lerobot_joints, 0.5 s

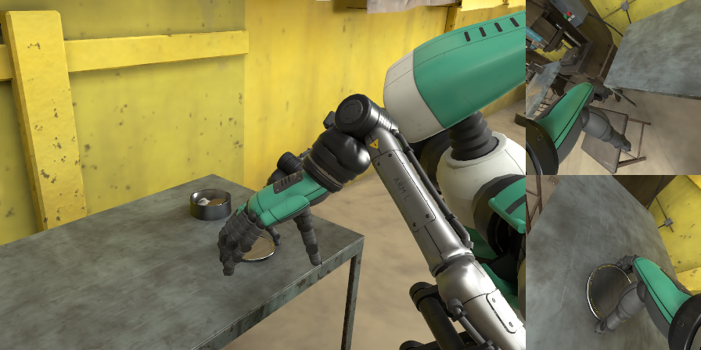R joints 69 82 -53 130 55 -52 33, 543 -244 606, 3 -4 -100, 93 37 1, 96, tips 15 -20 118, 21 114 118, 4 117 118, -12 114 118, -28 111 98. L joints 116 61 -53 130 76 -102 62, 522 180 847, 0 0 -100, -100 0 0, 96, tips 15 12 123, 21 -106 124, 4 -106 125, -13 -107 122, -28 -104 102. Torso joints 13. Camera 563 713 1185, -4 -93 -37, -100 3 2
{"right_j1.pos": 69.3, "right_j2.pos": 81.9, "right_j3.pos": -53.2, "right_j4.pos": 130.3, "right_j5.pos": 54.6, "right_j6.pos": -52.0, "right_j7.pos": 33.3, "right_grip.pos": 100, "right_thumb_x.pos": 14.7, "right_thumb_y.pos": -20.5, "right_thumb_z.pos": 118.0, "right_index_x.pos": 20.8, "right_index_y.pos": 114.3, "right_index_z.pos": 118.3, "right_middle_x.pos": 3.6, "right_middle_y.pos": 117.2, "right_middle_z.pos": 117.9, "right_ring_x.pos": -12.4, "right_ring_y.pos": 113.6, "right_ring_z.pos": 118.0, "right_little_x.pos": -28.0, "right_little_y.pos": 110.6, "right_little_z.pos": 97.7, "left_j1.pos": 115.9, "left_j2.pos": 60.7, "left_j3.pos": -52.9, "left_j4.pos": 130.3, "left_j5.pos": 75.6, "left_j6.pos": -102.1, "left_j7.pos": 61.7, "left_grip.pos": 100, "left_thumb_x.pos": 15.1, "left_thumb_y.pos": 12.0, "left_thumb_z.pos": 123.1, "left_index_x.pos": 21.1, "left_index_y.pos": -105.7, "left_index_z.pos": 124.2, "left_middle_x.pos": 4.0, "left_middle_y.pos": -106.2, "left_middle_z.pos": 125.3, "left_ring_x.pos": -12.5, "left_ring_y.pos": -106.9, "left_ring_z.pos": 121.6, "left_little_x.pos": -28.1, "left_little_y.pos": -104.4, "left_little_z.pos": 102.2, "t1.pos": 12.7}

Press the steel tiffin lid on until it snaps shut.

{"right_j1.pos": 69.3, "right_j2.pos": 82.2, "right_j3.pos": -53.0, "right_j4.pos": 130.4, "right_j5.pos": 54.8, "right_j6.pos": -51.8, "right_j7.pos": 33.3, "right_grip.pos": 100, "right_thumb_x.pos": 14.7, "right_thumb_y.pos": -9.3, "right_thumb_z.pos": 122.1, "right_index_x.pos": 20.7, "right_index_y.pos": 109.0, "right_index_z.pos": 120.6, "right_middle_x.pos": 3.6, "right_middle_y.pos": 112.9, "right_middle_z.pos": 120.1, "right_ring_x.pos": -12.4, "right_ring_y.pos": 111.3, "right_ring_z.pos": 119.2, "right_little_x.pos": -28.0, "right_little_y.pos": 108.5, "right_little_z.pos": 98.9, "left_j1.pos": 116.0, "left_j2.pos": 60.7, "left_j3.pos": -52.9, "left_j4.pos": 130.2, "left_j5.pos": 75.6, "left_j6.pos": -102.2, "left_j7.pos": 61.7, "left_grip.pos": 100, "left_thumb_x.pos": 15.1, "left_thumb_y.pos": 12.0, "left_thumb_z.pos": 123.1, "left_index_x.pos": 21.1, "left_index_y.pos": -105.7, "left_index_z.pos": 124.2, "left_middle_x.pos": 4.0, "left_middle_y.pos": -106.2, "left_middle_z.pos": 125.3, "left_ring_x.pos": -12.5, "left_ring_y.pos": -106.9, "left_ring_z.pos": 121.6, "left_little_x.pos": -28.1, "left_little_y.pos": -104.4, "left_little_z.pos": 102.2, "t1.pos": 12.4}
